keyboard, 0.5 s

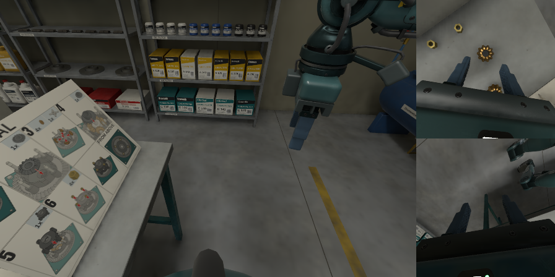R 172 219 283, 1 100 0, -35 0 -94, 62. L -616 395 375, -27 90 35, 80 1 60, 58. Base. Camera 475, 0 64 77, 100 0 0

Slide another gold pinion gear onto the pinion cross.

L> a12 f31 w11 i1 j1
